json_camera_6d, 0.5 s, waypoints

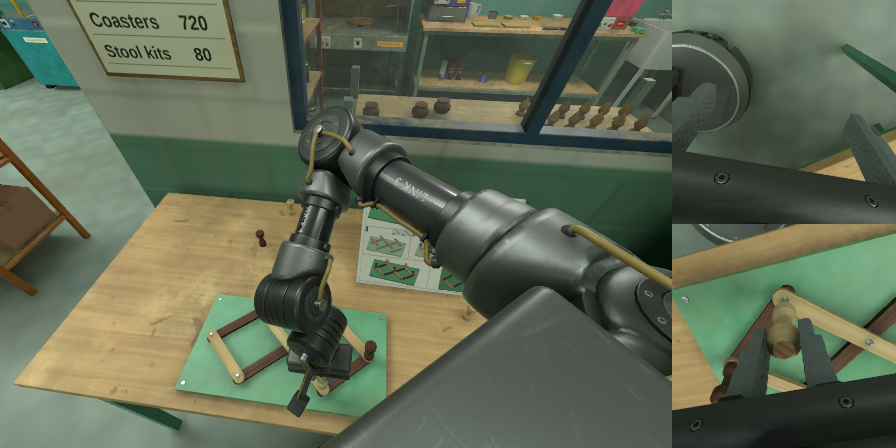R -28 308 588, 0 69 72, -99 -10 9, 25. L -530 474 386, 0 69 72, -63 -56 54, 110. Base. Camera 769, 0 -69 -72
{"right": {"position": [-0.028, 0.308, 0.588], "rotation": [-0.129, 0.716, -0.686, -0.992, -0.096, 0.087], "gripper": 0.025}, "left": {"position": [-0.530, 0.474, 0.386], "rotation": [-0.779, 0.452, -0.435, -0.627, -0.564, 0.537], "gripper": 0.110}, "base": [0.000, 0.000, 0.000]}

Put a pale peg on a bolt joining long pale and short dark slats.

{"right": {"position": [-0.028, 0.332, 0.612], "rotation": [-0.130, 0.716, -0.686, -0.992, -0.097, 0.086], "gripper": 0.000}, "left": {"position": [-0.530, 0.474, 0.386], "rotation": [-0.779, 0.452, -0.435, -0.627, -0.565, 0.536], "gripper": 0.110}, "base": [0.000, 0.000, 0.000]}
